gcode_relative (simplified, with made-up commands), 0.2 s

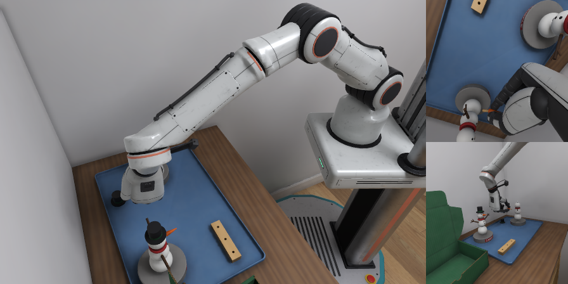R 723 138 156, 32 -83 -45, -2 47 -88, 0, tips 21 52 176, 23 77 178, 9 64 89, -15 60 80, -31 60 72. Base. Camera 544 743 814, -2 -74 -67, -100 2 1

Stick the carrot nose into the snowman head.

G91 G1 X21.3 Y-13.4 Z6.2 A-9.4 B-0.9 C-1.6 S0.0
